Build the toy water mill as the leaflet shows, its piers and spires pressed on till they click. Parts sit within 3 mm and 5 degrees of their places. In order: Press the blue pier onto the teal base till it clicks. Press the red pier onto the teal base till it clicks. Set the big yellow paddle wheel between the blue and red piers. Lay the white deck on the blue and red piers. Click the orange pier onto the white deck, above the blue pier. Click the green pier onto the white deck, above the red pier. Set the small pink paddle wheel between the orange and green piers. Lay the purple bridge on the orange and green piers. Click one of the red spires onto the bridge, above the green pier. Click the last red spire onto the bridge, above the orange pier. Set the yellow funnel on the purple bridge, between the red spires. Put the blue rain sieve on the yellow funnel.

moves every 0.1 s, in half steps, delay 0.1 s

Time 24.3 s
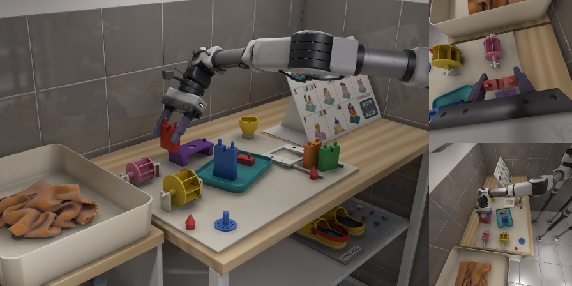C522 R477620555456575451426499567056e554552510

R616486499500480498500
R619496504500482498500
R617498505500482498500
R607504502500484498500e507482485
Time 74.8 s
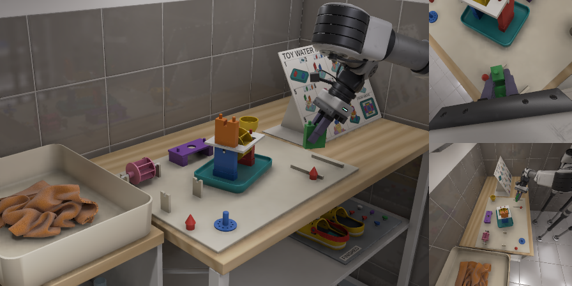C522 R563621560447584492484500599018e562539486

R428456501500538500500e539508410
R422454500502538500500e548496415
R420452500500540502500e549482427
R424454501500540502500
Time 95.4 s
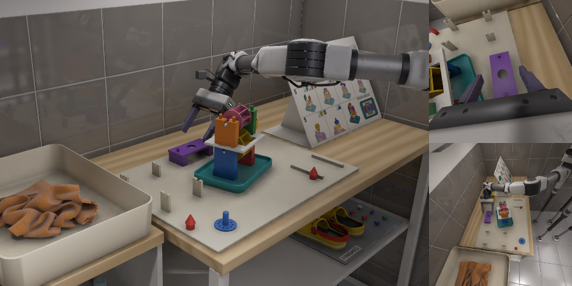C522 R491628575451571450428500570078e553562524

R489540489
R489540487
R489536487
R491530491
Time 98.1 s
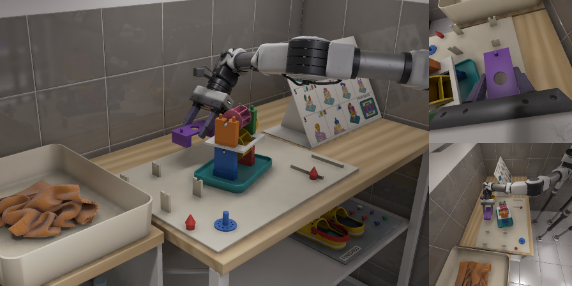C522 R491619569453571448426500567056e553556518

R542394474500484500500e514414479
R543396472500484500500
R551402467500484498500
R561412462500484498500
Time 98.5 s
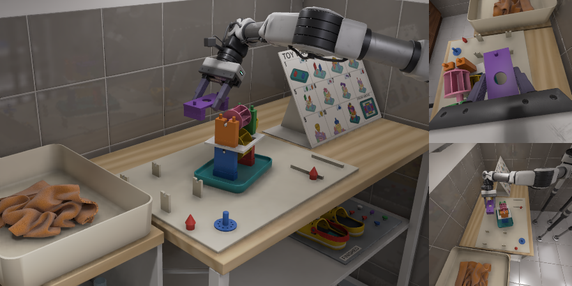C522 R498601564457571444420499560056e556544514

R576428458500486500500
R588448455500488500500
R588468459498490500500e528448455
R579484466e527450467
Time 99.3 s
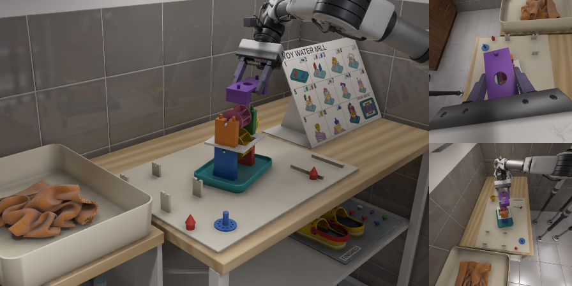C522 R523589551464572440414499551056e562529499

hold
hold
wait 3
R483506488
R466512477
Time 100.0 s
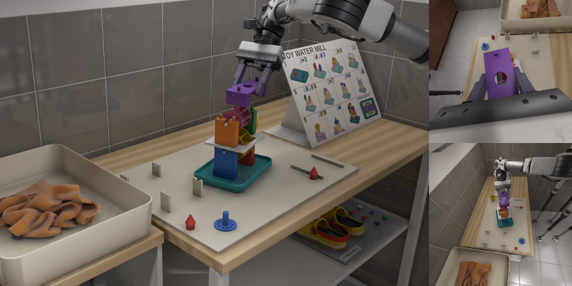C522 R523589551464572440414499551056e562529499

R463516475498498500500
R476516484
R489516495
R496512498
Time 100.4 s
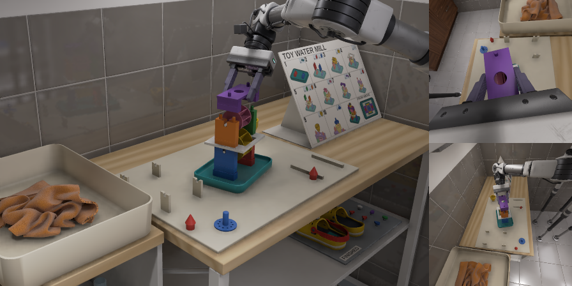C522 R517592548465571439414500550056e562530498

R500510500
R500510500
R500512500
R500512500
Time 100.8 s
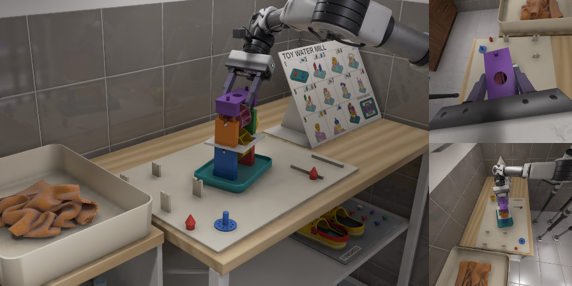C522 R516595547464571439414500550056e561532498

hold
hold
hold
R500506500
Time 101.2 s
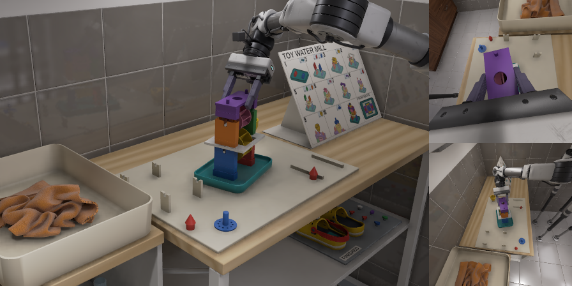C522 R516596547464571439414500550056e561532498

R500510500
R500512500
hold
R500504500
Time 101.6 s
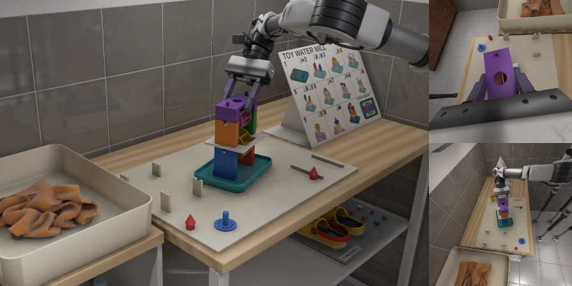C522 R516598547465571439414500550056e561533498

hold
hold
R500502500500500500512
hold
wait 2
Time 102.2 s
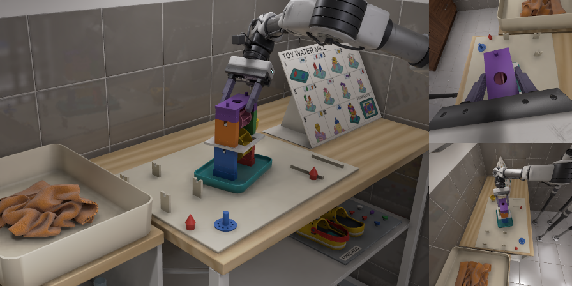C522 R516598547465571439414500550068e561533498

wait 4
R505476512
R514450521
R534434521502502500500
R553438509502506498500
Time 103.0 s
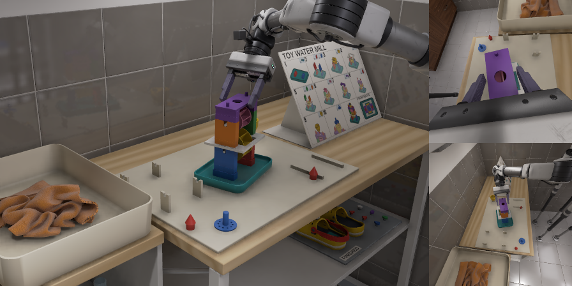C522 R517594549465571440414500550068e561531499

R580460500504508498500
R600490498506508497500
R606526498508510495500
R602550498507512493500
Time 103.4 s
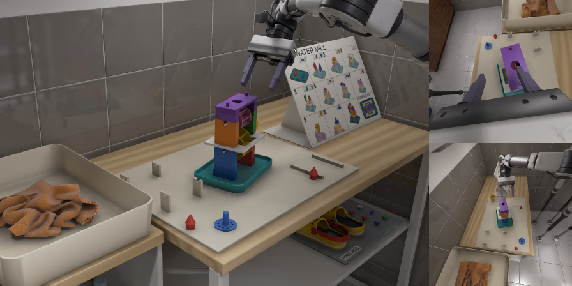C522 R535586550462574444417499555068e566525493

R594570497507514493500e492530477
R586582496509514491500
R578590496509514491500
R572592495509514491500
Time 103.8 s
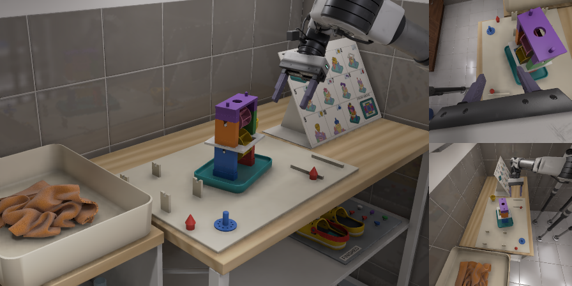C522 R553600549460579452423500563068e564531489

R570596495509516491500
R566596496507516491500
R554590495507512493500
R538580494506510495500
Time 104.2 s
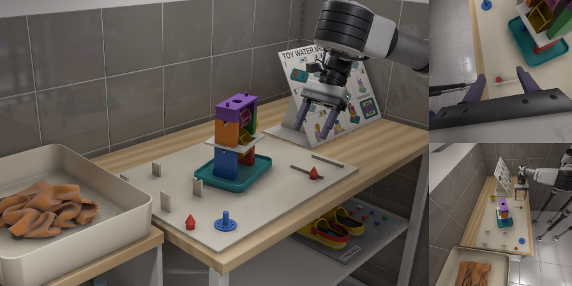C522 R567618547460583461430500571068e560541490

R519562492
R505544493
R496522496
hold
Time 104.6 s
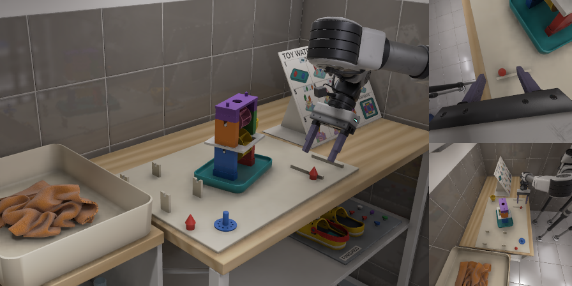C522 R570630546460584464432500574068e559546491

hold
hold
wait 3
R498512496500500498493
R495526492
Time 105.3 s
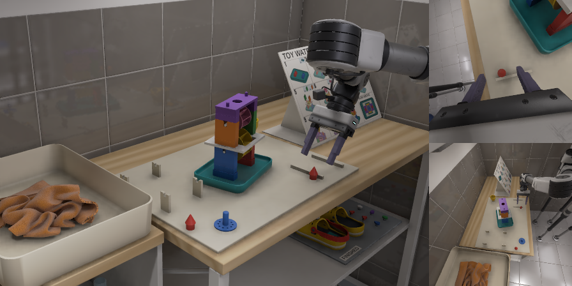C522 R570630546460584464432500574068e559547490

R493538491
R493538493500500500493
R493536493
R493530495500500500493
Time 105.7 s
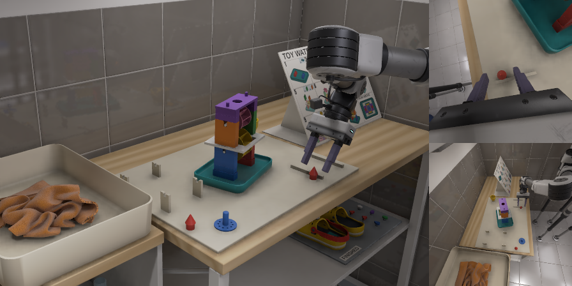C522 R568637544461585464432501574054e558551490

R496520496
R498512498500500500497
hold
hold
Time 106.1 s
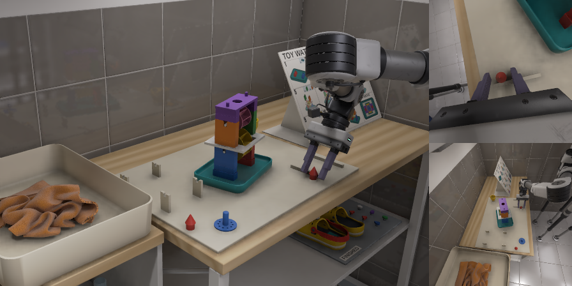C522 R567641544461585463432501573044e558552490

hold
R500500500500500500460
R500500500500500500460
R500500500500500500470
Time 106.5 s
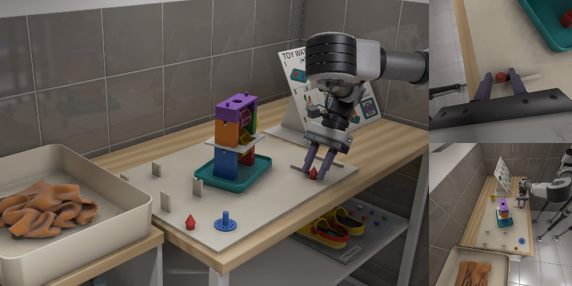C522 R567641544461585464432500574030e558552490

hold
hold
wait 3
R498476500
R494448503500504500500
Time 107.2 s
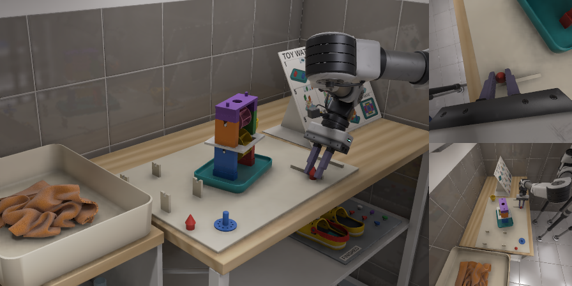C522 R567640544461585463432501574021e558551489

R482422506500508500500
R471408511500514500500
R459402514500518500500
R455404514500520500500e533444465
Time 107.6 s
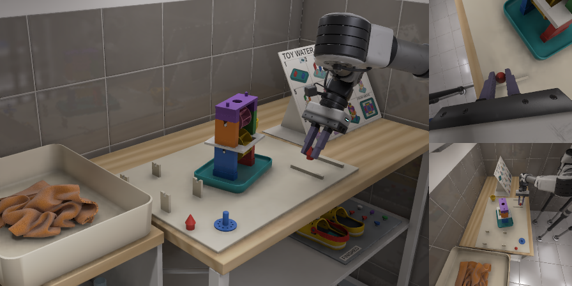C522 R563625545459585466437500578021e561543486

R449406515500522502500
R447408515500524502500
R441410518500526500500e527482465
R437414518500526500500e517508464
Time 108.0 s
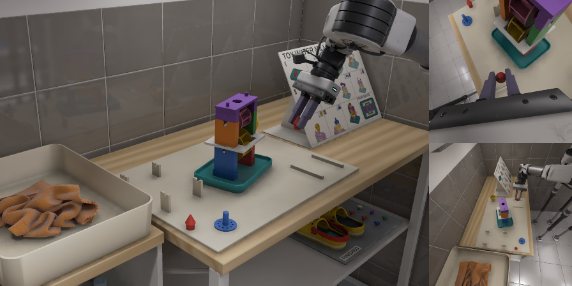C522 R552604549453585474452500588021e569531477

R428422519500526500500e511510473
R422428520500524502500
R416436526500522502500
R417444530500520502500
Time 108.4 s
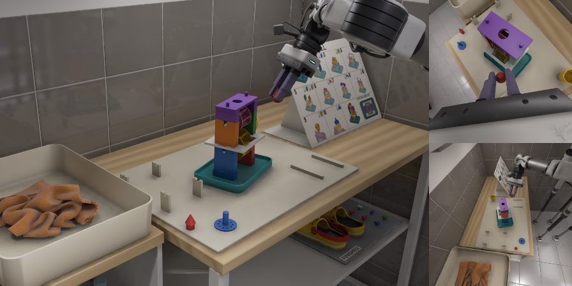C522 R537589554449584482468500595021e571531474

R419458532500518500500
R428472529500514500500
R452494521500510502500
R477510510500506502500
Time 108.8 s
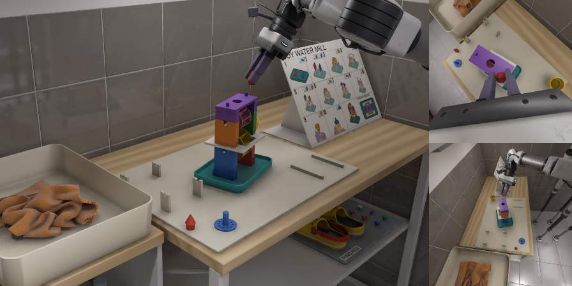C522 R523583560448584487477500597021e569531478

R494514503
hold
hold
R500500500
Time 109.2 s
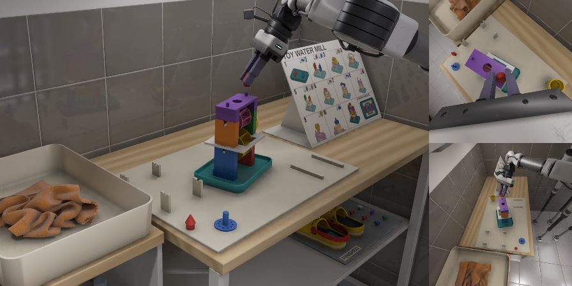C522 R522585560447584488478500598021e568532477

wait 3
R500504500
R500510500
R500516500
R500518500
R498514500
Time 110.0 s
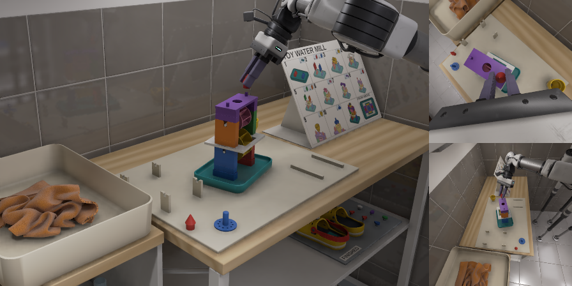C522 R522587560447584488478500598021e568533477

R500512500
R500510500
R500512500
hold
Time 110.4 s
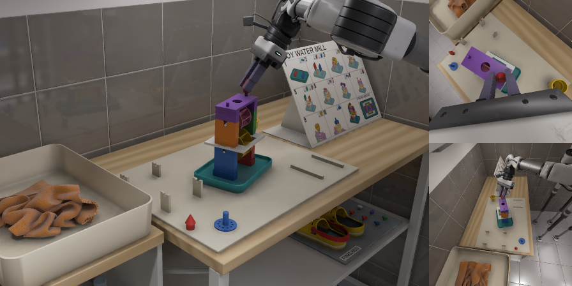C522 R522589560447584488478500598021e567534477

R500504500
hold
hold
R500504500
R500508500
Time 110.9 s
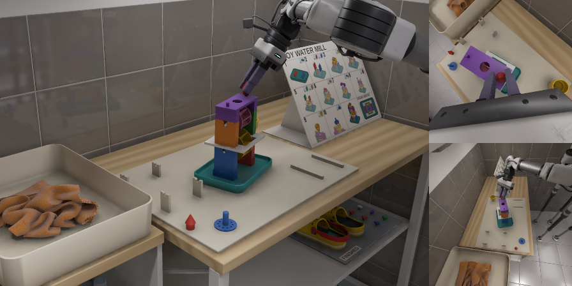C522 R522590560447584488478500598021e567535477

R500512500
R500510500
hold
hold
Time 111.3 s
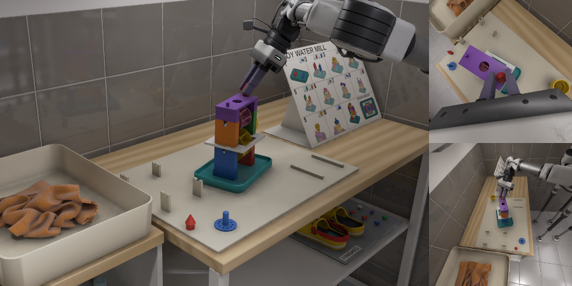C522 R522591560447584488478500598021e567535477

R500512500
R500518500
R500522500
R500528500
R498532500
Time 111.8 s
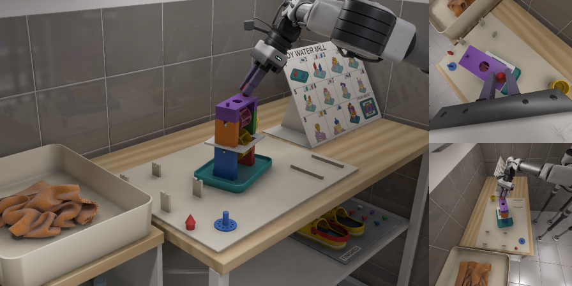C522 R522591560446583488478499598021e567535478

R498532498
R498532498
R500528498
R500520498
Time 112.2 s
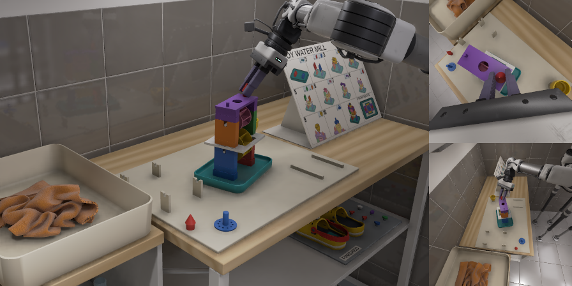C522 R522592560445583488478499598021e567536478

R500510498
R498504498
R498500498
hold
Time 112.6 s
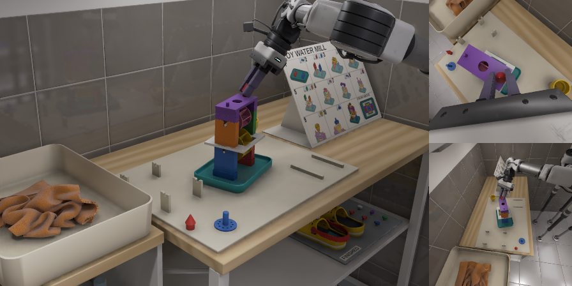C522 R522592560447584489478500598021e567536477

R500500500
hold
hold
R500500500500500500514
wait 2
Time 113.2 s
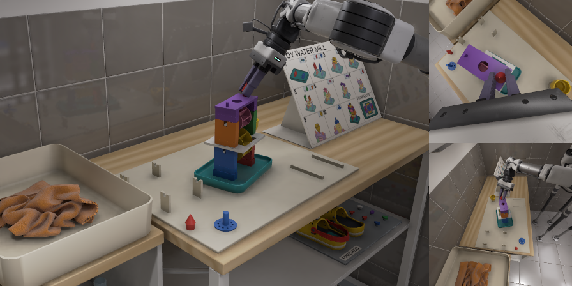C522 R522592560447584488478500598027e567536477

hold
hold
hold
R508474499500500500509
R510452495
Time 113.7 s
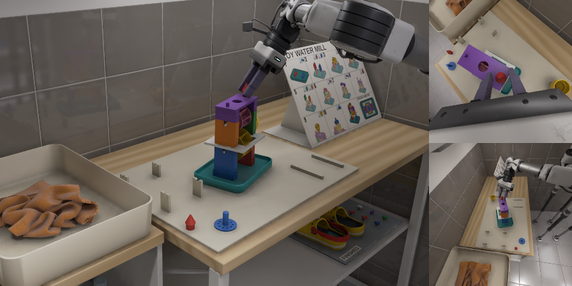C522 R522591560447584488478500598044e567535477

R483444472
R448460443500498502500
R426480419
R425496413500500502500
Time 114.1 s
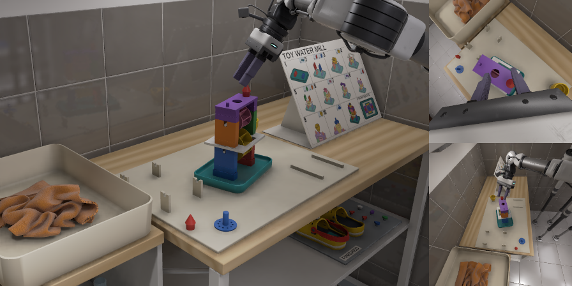C522 R514582551447584488478500597044e572533471

R437514406498500504500
R450530402
R464544401498500504500
R474552400
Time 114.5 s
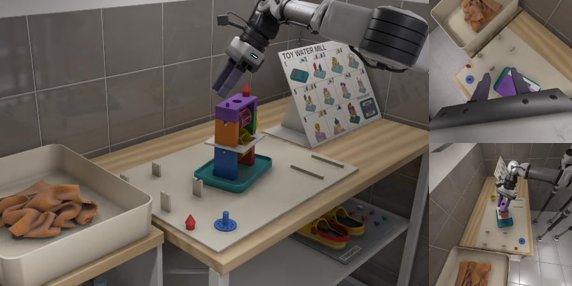C522 R503587532445583487478500597044e578538459

R484558403500500504500
R488562403
R491564404498500504500
R489566405
